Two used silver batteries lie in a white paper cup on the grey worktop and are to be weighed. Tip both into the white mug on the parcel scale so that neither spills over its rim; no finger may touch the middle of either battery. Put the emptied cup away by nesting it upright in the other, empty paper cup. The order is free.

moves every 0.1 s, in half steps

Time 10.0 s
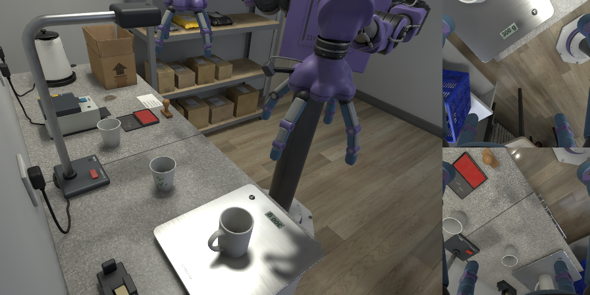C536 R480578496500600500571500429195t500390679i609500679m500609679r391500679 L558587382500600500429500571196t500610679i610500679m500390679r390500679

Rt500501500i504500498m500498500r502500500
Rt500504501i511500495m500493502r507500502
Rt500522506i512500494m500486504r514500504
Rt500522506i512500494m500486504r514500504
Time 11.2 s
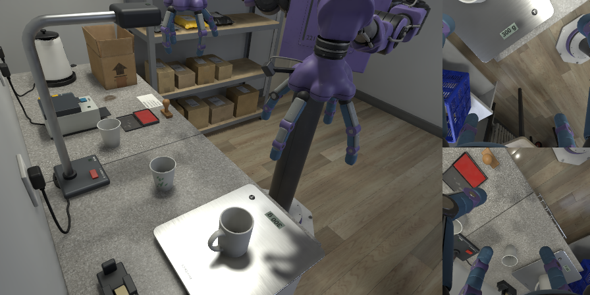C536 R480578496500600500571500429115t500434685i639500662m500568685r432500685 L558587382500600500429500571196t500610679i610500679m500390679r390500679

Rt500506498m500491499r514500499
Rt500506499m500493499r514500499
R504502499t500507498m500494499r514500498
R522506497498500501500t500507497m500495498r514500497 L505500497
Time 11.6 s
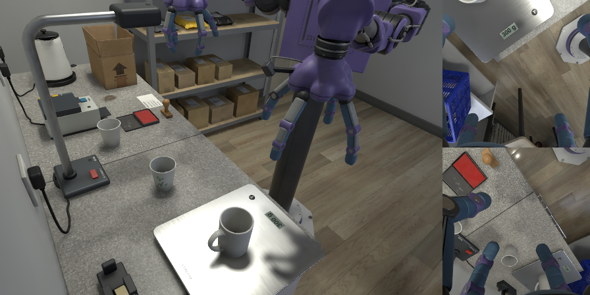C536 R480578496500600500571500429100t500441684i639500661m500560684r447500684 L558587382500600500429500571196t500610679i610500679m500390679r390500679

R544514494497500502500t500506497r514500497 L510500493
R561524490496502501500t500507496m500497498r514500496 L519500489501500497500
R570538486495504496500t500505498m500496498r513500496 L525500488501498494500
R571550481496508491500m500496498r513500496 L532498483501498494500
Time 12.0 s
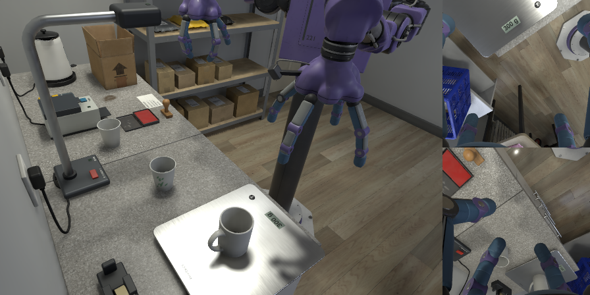C536 R493585494500600497569498428085t500450679i639500661m500554681r465500679 L562587379503600500429502570196t500610679i610500679m500390679r390500679

R570558474494512485500m500496498r513500495 L539498479501498494500
R565566468494518480500m500496498r513500495 L545498477501498494500
R558574461492520474500r512500494 L546496476501498494500
R548580453489524469500r512500494 L549496476501500494500
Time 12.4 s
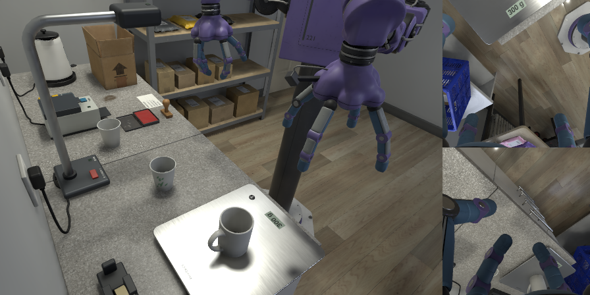C536 R505597489511599494560488421081t500450679i639500661m500551679r478500674 L571587375506600501428504570196t500610679i610500679m500390679r390500679

R539584444485526464500r512500493 L554494473501498494500
R527586433482530459500r511500493 L552494477502498492500
R518584427481534457500r511500493 L553494478502498492500
R506574431479536459500r511500492 L548496482503500493500
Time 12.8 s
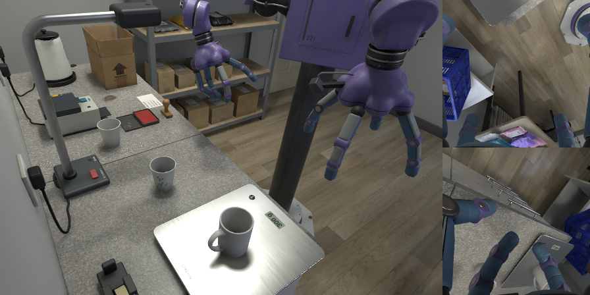C536 R513616474538589476532463413080t500450679i639500661m500550679r493500665 L583585370511599502428507569196t500610679i610500679m500390679r390500679

R497564435479534461500r510500492 L540496485502500496500
R490552442476532465500r510500492 L534494486501498494500
R484540451479530473500r510500491 L531498489
R481532457480528475500r509500491 L526496492
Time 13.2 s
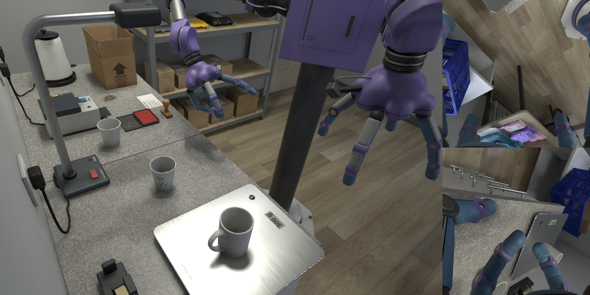C536 R512625463549576457505448415080t500450679i639500661m500550679r504500657 L590584367514599504427508568196t500610679i610500679m500390679r390500679

R479528459482528476500r509500491 L523498491501500497500
R481522462483526478500r508500490 L522498493
R479516469483526482500r508500490 L515498497
R479512473484524484500r508500490 L512500497502500499500
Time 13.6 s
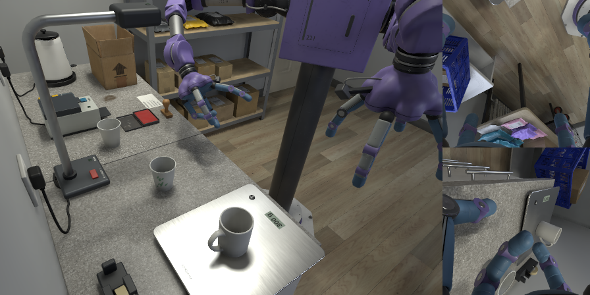C536 R507629454550560437478439424080t500450679i639500661m500550679r515500644 L594584366515599504428509568196t500610679i610500679m500390679r390500679

R476512475484524484500r507500490 L514500495
R469510473482530481500r507500490 L512498497501498497500
R460510469480538477500r506500489 L508498497
R452508465478544474500r506500489 L508498497502500499500
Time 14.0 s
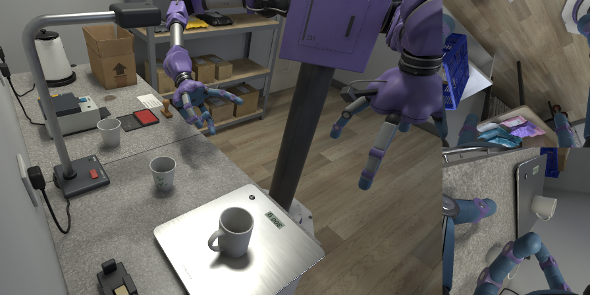C536 R500631448541544420453435440080t500450679i639500661m500550679r523500632 L597584365516599505427509568196t500610679i610500679m500390679r390500679

R442506464475550471500r505500489
R437504468475554466500r503500491
R433504473478558464500r502500493
R437506478481558465500r501500494
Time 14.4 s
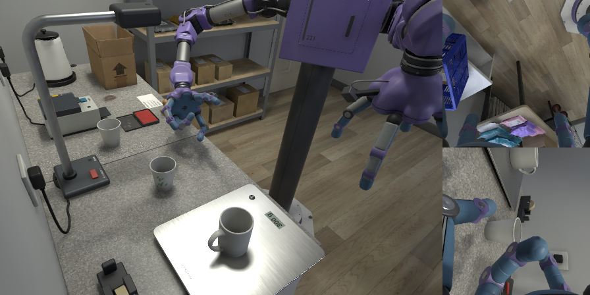C536 R485631441514523404421444475080t500450679i639500661m500550679r527500621 L597584365516599505427508568196t500610679i610500679m500390679r390500679

R446506484485552464500r500500495
R455510487490548463500r500500496
R465512488494546463500r499500496
R479514487497542461500r499500496
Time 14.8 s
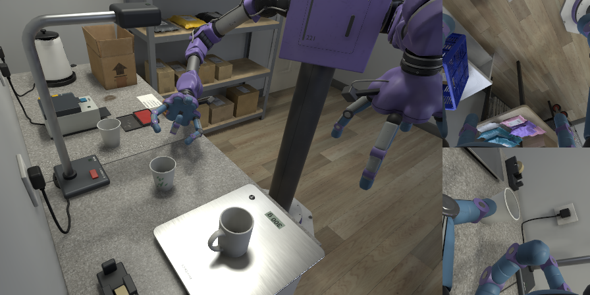C536 R475633438486517402406468508080t500450679i639500661m500550679r526500616 L597584365516599505427509568196t500610679i610500679m500390679r390500679

R494516485498536458500
R509514482501530458500
R521510481501520463500
R525506483504512471500
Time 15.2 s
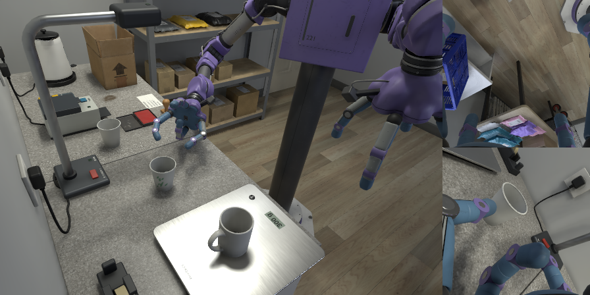C536 R477636435474523406404495526080t500450679i639500661m500550679r526500613 L597584365516598505427509568196t500610679i610500679m500390679r390500679

R518504490502506482500
hold
hold
hold
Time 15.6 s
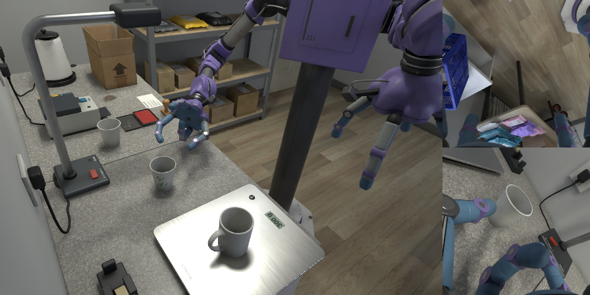C536 R479637434473526407404500528080t500450679i639500661m500550679r526500613 L597584365516598505427509568196t500610679i610500679m500390679r390500679

R494504480
R489510459
R484514441
R481516433
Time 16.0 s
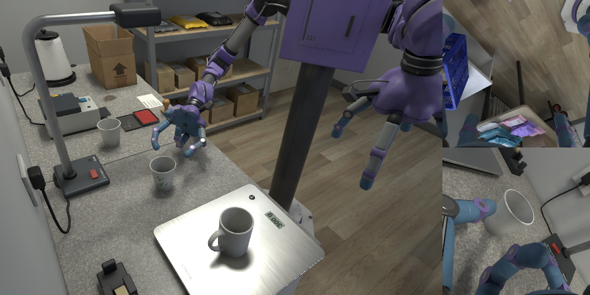C536 R476639425473526407404500527080t500450679i639500661m500550679r526500613 L597584365517598505427509568196t500610679i610500679m500390679r390500679

R480518431
R482518435
R486514447
R490510461
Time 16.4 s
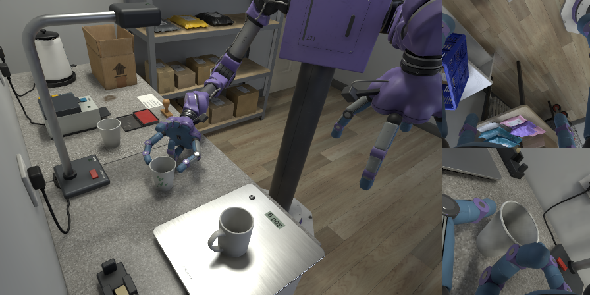C536 R473642412474525407404500527080t500450679i639500661m500550679r526500613 L597584365516598505427509568196t500610679i610500679m500390679r390500679

R494506480
hold
hold
R500502500
hold
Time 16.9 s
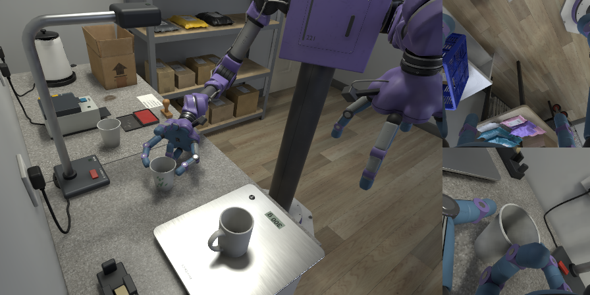C536 R472643411473526407404500528080t500450679i639500661m500550679r526500613 L597584365516599505427509568196t500610679i610500679m500390679r390500679

R496500501
R486500505
hold
R504500499
